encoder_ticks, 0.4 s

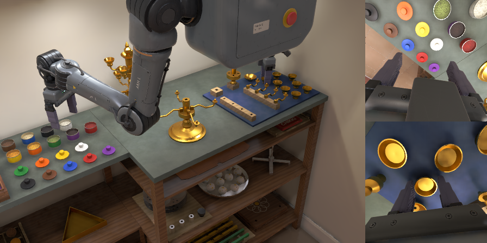R joints 65 57 -117 64 -41 7 42, 420 -534 32, 0 0 -100, -88 47 0, 47. L joints 10 3 21 97 -3 -107 16, 460 400 170, 0 0 -100, 57 -82 0, 94. Torso joints 655. Base. Camera -722 682 898, 70 -45 -56, -56 -82 -3
2793,2693,712,2773,1585,2123,2521,47,2165,2079,2291,3149,2013,827,2233,94,655,0,0,2048

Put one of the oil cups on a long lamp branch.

2803,2703,714,2789,1576,2116,2521,30,2165,2079,2291,3148,2013,827,2233,94,655,0,0,2048
